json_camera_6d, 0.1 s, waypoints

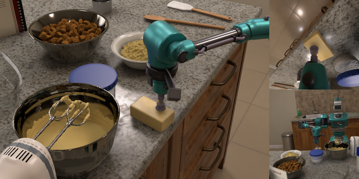R 62 44 888, 1 81 59, -90 27 -35, 40. Camera 603, -1 -81 -59
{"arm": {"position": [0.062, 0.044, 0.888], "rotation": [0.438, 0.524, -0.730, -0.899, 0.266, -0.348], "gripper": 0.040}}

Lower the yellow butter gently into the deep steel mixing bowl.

{"arm": {"position": [0.062, 0.052, 0.894], "rotation": [0.438, 0.525, -0.730, -0.899, 0.265, -0.349], "gripper": 0.000}}
